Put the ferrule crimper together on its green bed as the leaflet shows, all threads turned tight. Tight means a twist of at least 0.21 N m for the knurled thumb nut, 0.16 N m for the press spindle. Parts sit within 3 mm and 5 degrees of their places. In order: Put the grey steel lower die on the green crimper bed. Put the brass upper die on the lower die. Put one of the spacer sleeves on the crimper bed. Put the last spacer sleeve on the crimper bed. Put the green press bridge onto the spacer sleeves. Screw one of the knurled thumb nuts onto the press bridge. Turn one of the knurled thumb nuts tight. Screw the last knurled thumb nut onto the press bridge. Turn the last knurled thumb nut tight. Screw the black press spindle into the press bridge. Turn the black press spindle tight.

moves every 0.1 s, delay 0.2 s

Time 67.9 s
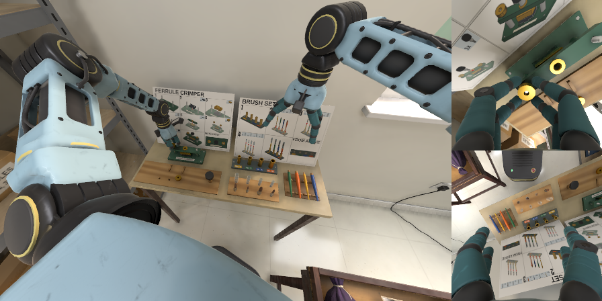C552 R546573331500600500414500551112t519434631i519566631m481566631r481434631e582529264 L432645375500600500574500433015t519515631i519484631m481485631r481515631e422532324

L500499498500416501500e500503501
L501499498501418500500
L501499498501427500500
L501499499500440500500
L501498499500460500500
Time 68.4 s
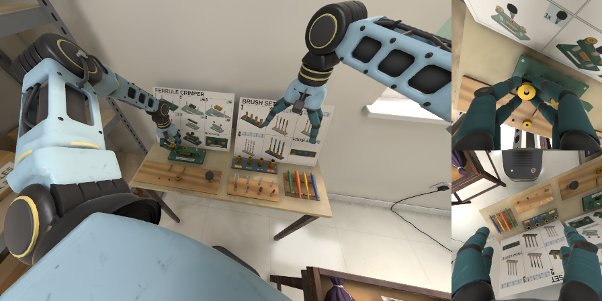C552 R546573331500600500414500551112t519434631i519566631m481566631r481434631e582529264 L432645375500600500593500536015t519515631i519484631m481485631r481515631e422532324

hold
hold
L500499498500497500500
L500499498
hold
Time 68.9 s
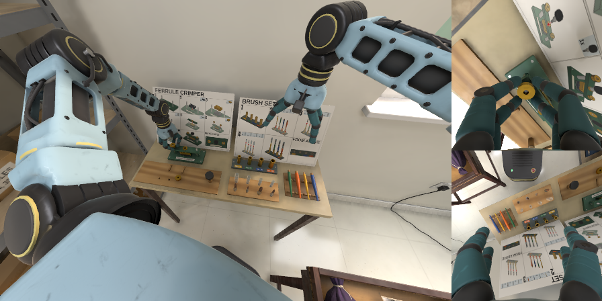C552 R546573331500600500414500551112t519434631i519566631m481566631r481434631e582529264 L432644375500600500569500572015t519515631i519484631m481485631r481515631e425531325

Lt500495500i500506500m500505500r500495500
hold
L500499499500501500500t500494500i500506500m500505500r500495500
L500499499500502500500t500494500m500505500r500494500
L500499498500504500500t500496500i500501499m500505500r500495500
L501499498500507500500t500500499m500503500r500494500
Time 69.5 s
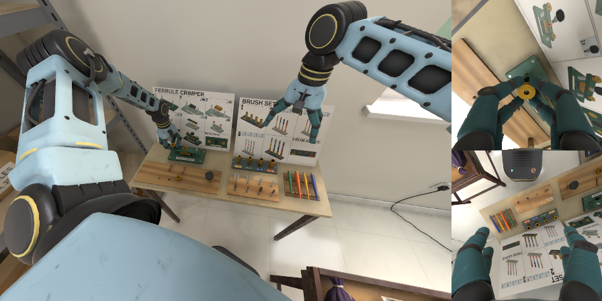C552 R546573331500600500414500551112t519434631i519566631m481566631r481434631e582529264 L432645375500600500569500573006t519511631i519488632m481489631r481511631e425531325

L501499498501511500500t500496498i500507498m500505498r500496498
L501499498501521500500t500492496i500513495m500510495r500491495
L500498498501534500500t500488495i500518492m500516492r500486492
L500498498500551500500m500515492r500486492
L500498498500565500500i500516492e484512496
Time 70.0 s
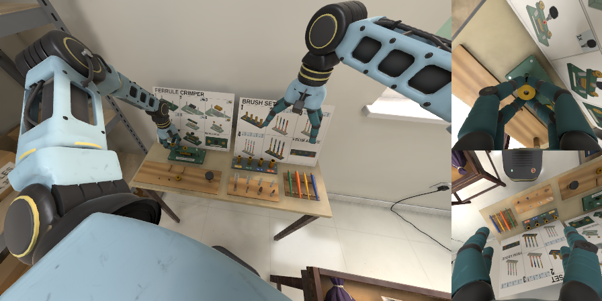C552 R546573331500600500414500551112t519434631i519566631m481566631r481434631e582529264 L432645375500600500576500565000t519507631i519491631m481492631r481506631e424531325

L501498499500575500500m500514493
L501498499500580500500r500486493
L501498499501582500500
L501498499501583500500e485513494
L501498499501583500500
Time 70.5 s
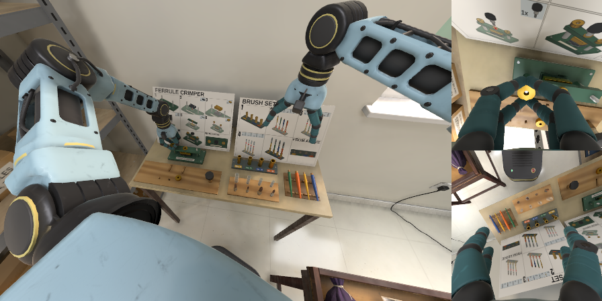C552 R546573331500600500414500551112t519434631i519566631m481566631r481434631e582529264 L432645375500600500599500489000t519505630i519493631m481494630r481506630e418535322

L501498499500583500500
L501498499500583500500
L501498499500583500500
L501498498500582500500e493509497
L501498498500582500500
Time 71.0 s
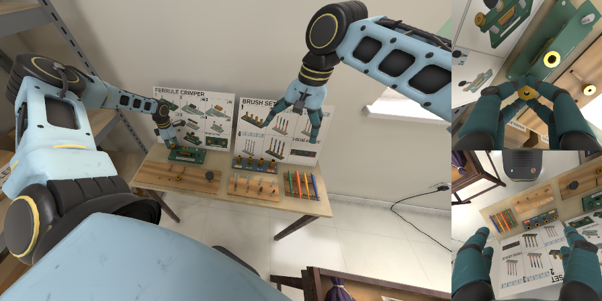C552 R546573331500600500414500551112t519434631i519566631m481566631r481434631e582529264 L433645375500600500536500407000t519505630i519493630m481494630r481506630e412540320

L501498498500582500500
L501498498500583500500
L501498498500583500500
L501498498500583500500
L501498498500583500500e502501502
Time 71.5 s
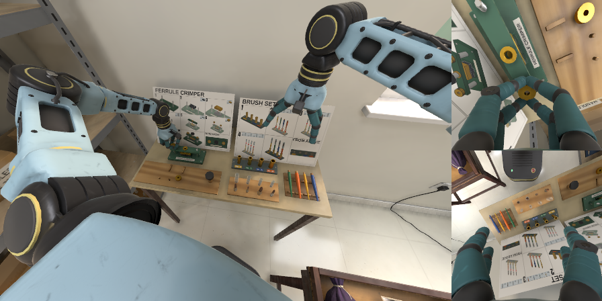C552 R546573331500600500414500551112t519434631i519566631m481566631r481434631e582529264 L432645375500600500434500425000t519505630i519493630m481494630r481506630e409543318

L501498498500583500500
L501498498500583500500
L501498498500583500500e502499501
L501498498500583500500
L501498498500583500500e504498503
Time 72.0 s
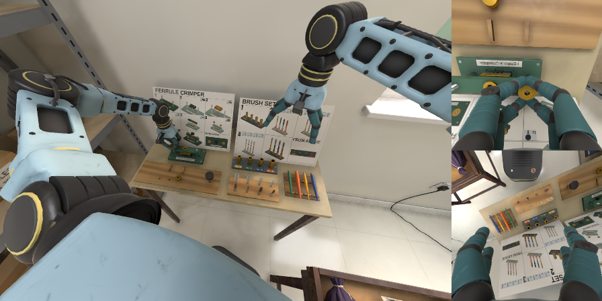C552 R546573331500600500414500551112t519434631i519566631m481566631r481434631e582529264 L433645375500600500403500524000t519505630i519493630m481494630r481506630e408544317

L501498499500583500500
L501498499501581500500
L501498499501572500500
L501498498501560500500
L501498499501540500500
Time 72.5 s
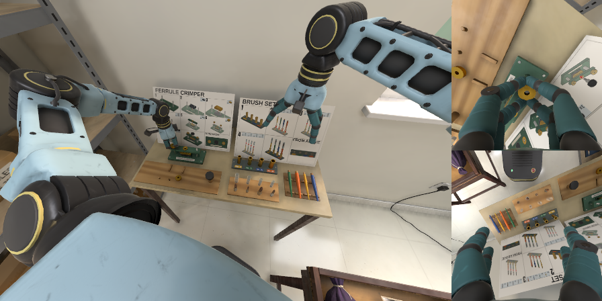C552 R546573331500600500414500551112t519434631i519566631m481566631r481434631e583529264 L433645375500600500476501597000t519505630i519493630m481494630r481506630e408545318

L501498499500523500500
hold
hold
hold
hold
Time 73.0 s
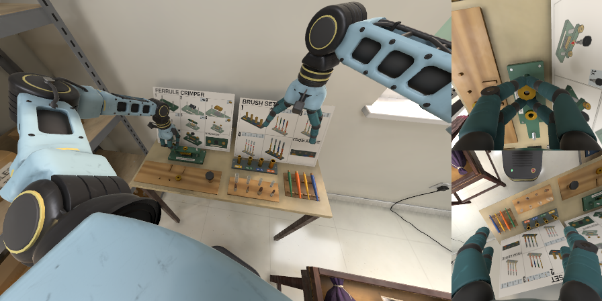C552 R546573331500600500414500551112t519434631i519566631m481566631r481434631e583529264 L433645375500600500530500595000t519505630i519493630m481494630r481506630e408546317

L501498498501498500500
L501498498501495500500t499496497i500510495m500509495r500492495
L501498498500483500500t499504500i500500499m500499499r500502499
L501498499500469500500t499509501i500492500m500492500r500509500
L501498499500449500500t499509502i500491501m500492501r500510501
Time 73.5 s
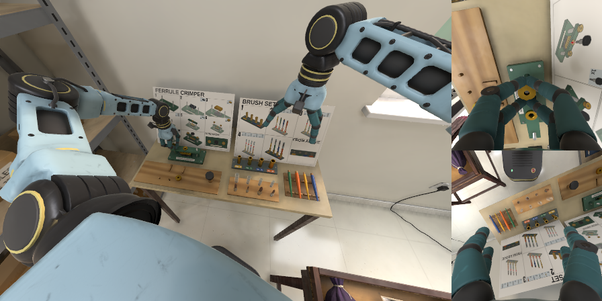C552 R546573331500600500414500551112t519434631i519566631m481566631r481434631e582529264 L433645375500600500529500596000t519505630i519493630m481493630r481506630e407546317

L501498499500433500500t499509502i500490501m500492501r500510502
L501498498500422500500t500505501i500492501r500506501
L500498498500418500500t500501500i500497501m500498501r500502501
L500499498500417500500i500501500r500499500
L499499498500416500500m500501500e509492506
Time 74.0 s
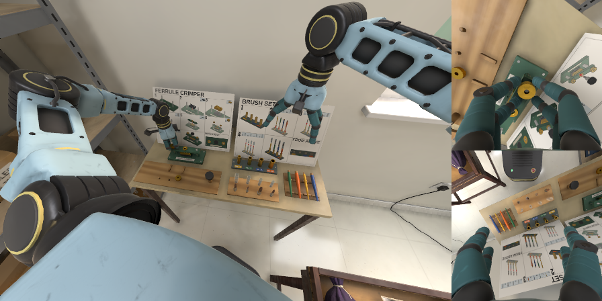C552 R546573331500600500414500551112t519434631i519566631m481566631r481434631e582529264 L433645375500600500468500595016t518516632i519484631m481485631r481516631e408545318

L500499498500416500500
L500498498500416500500
L500498498500416500500
L500498498500416500500e512490507
L500499498500416500500
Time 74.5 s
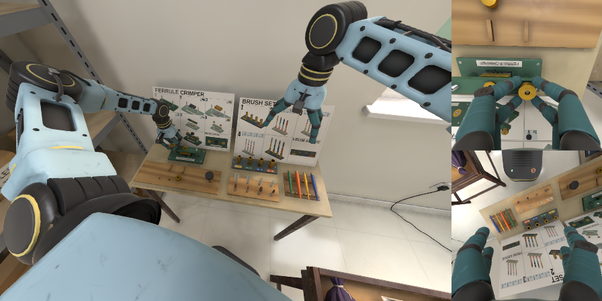C552 R546573331500600500414500551112t519434631i519566631m481566631r481434631e582529264 L433645375500600501400500503015t518515631i519485631m481485631r481515631e410541319

L500498498500416500500
L500499498500416500500e517488508
L500498498500415500500
L500498499500416500500
L500498499500416500500e521489509
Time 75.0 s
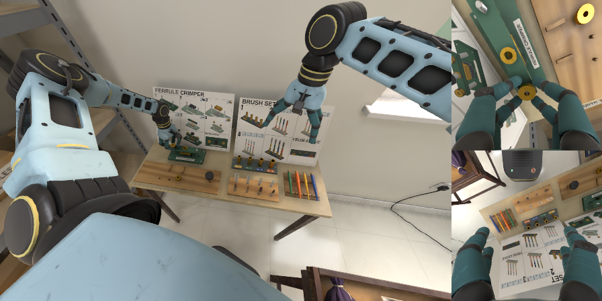C552 R546573331500600500414500551112t519434631i519566631m481566631r481434631e582529264 L433645375500600500453500412014t518515631i519485631m481485631r481515631e414537321

L500499499500416500500
L500499498500416500500e514494506
L500499499500416500500e508498503
L500498499500416500500e503500501
L500498499501416500500e501501501
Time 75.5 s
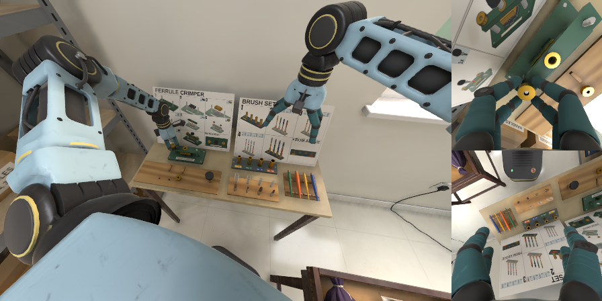C552 R546573331500600500414500551112t519434631i519566631m481566631r481434631e582529264 L432645375500600500558500419014t518515631i519485631m481485631r481515631e421533324

L500499498500416501500e500501500
L501499498500416501500e500502501
L501499498500417500500
L501499498500426500500
L500499498500439500500
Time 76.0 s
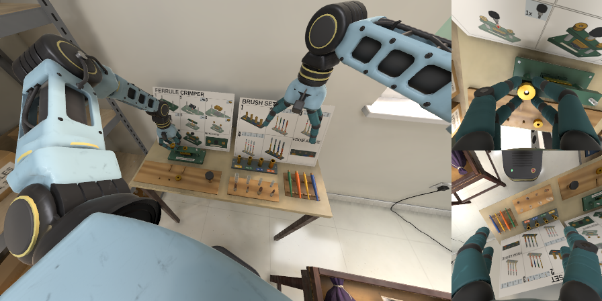C552 R546573331500600500414500551112t519434631i519566631m481566631r481434631e582529264 L432645375500600500599500515014t518515631i519485631m481485631r481515631e422533324

L500499498500460501500
hold
hold
L500498499500497500500
hold
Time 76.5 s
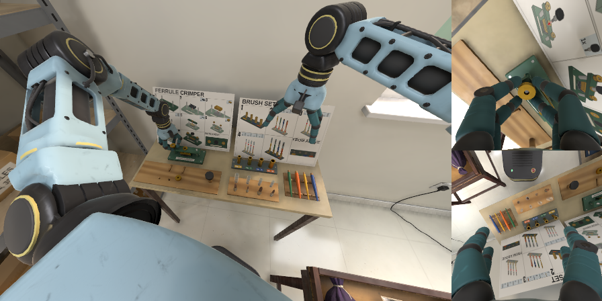C552 R546573331500600500414500551112t519434631i519566631m481566631r481434631e582529264 L432645375500600500569500572014t518515631i519485631m481485631r481515631e425531325

hold
Lt500494500i500505500m500506500r500495500
L501499498501501500500
L501499498501502500500t500494500i500505500r500495500
L501499498500504500500t500494500i500505500m500506500r500495500
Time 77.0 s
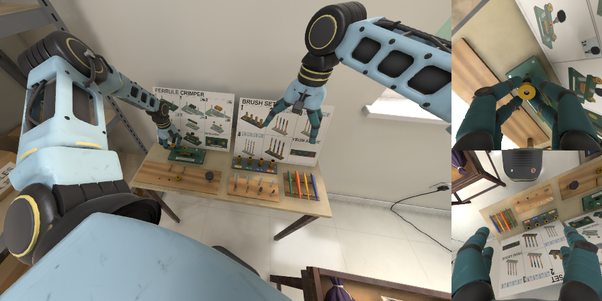C552 R546573331500600500414500550112t519434631i519566631m481566631r481434631e582529264 L432645375500600500568500573010t518513631i519486631m481487631r481513631e425531325

L501499499500507500500t500499500i500505500m500506500r500495500
L500499499500511500500i500506500m500501500r500495500
L500499498500522500500t500497499i500503499m500502499r500499500
L500499498500534500500t500493497i500508496m500508496r500494497
L501499498500551500500t500490496i500512494m500513494r500489494
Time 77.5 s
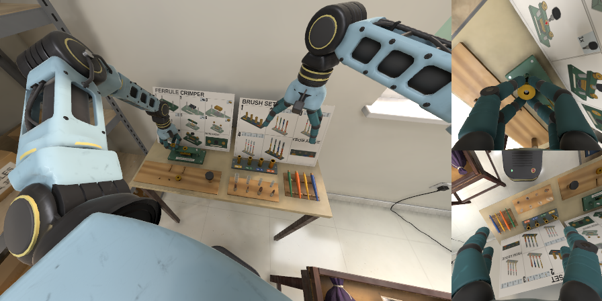C552 R546573331500600500414500551112t519434631i519566631m481566631r481434631e582529264 L432645375500600500574500568003t519510632i519491632m481492632r481507632e424532325

L501499499500565500500t500491496i500513494m500513494r500488494
L500498499500575500500t500491496i500514493m500513493r500487493e483512494
L500498498500580500500t499491496i500516492m500515493r500486493
L500498499501582499500m500515492r500485492
L500498499500583499500
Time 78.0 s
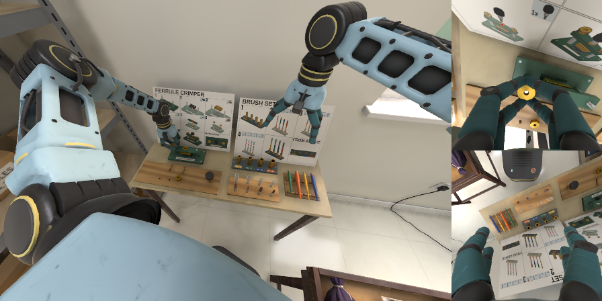C552 R546573331500600500414500551112t519434631i519566631m481566631r481434631e582529264 L433645375500600500600500501000t519505630i519492631m481495630r481506631e419534323

L500498499500583499500i500516492e487512494
L500498499500583500500t500492496
L501498499501582500500
L501498499501582500500
L501498499500583500500
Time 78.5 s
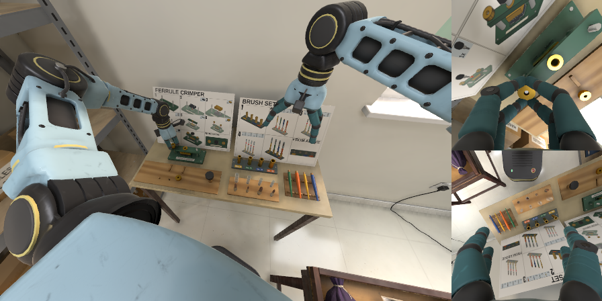C552 R546573331500600500414500551112t519434631i519566631m481566631r481434631e582529264 L432645375500600500547500412000t519504630i519493631m481495630r481506631e413539321

L501498499500583500500
L501498499500583500500
L501498498500583500500
L501498498500583500500
L501498498500583500500e500503501
